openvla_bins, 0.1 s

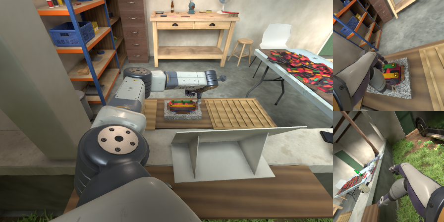R 540 355 105, 30 -38 88, 95 22 -23, 96, tips 15 -12 123, 21 106 124, 4 106 125, -13 107 122, -28 104 102. L 160 -66 867, 1 72 70, 42 63 -65, 37, tips 16 -14 115, 15 -88 120, 7 -43 74, -10 -41 64, -22 -40 58. Base. Head 62 41. Camera 619, 0 -75 -66

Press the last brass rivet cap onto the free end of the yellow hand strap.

128 128 128 128 128 128 255 128 128 128 128 128 128 128 128 128 128 128 128 128 128 128 128 122 123 140 132 124 183 131 129 128 128 128 128 128 128 128 128 128 128 128 128 128 128 128 128 128 128
